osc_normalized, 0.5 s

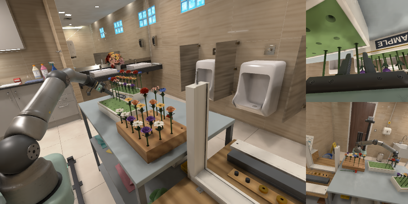R 556 560 240, 72 -19 -67, 26 97 0, 28. Base. Camera 195 -581 566, 52 78 -35, 81 -58 -10

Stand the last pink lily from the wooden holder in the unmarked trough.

[-0.276, -0.318, 0.370, 0.015, 0.028, -0.274, 0.50, 0.000, 0.000, 0.000]
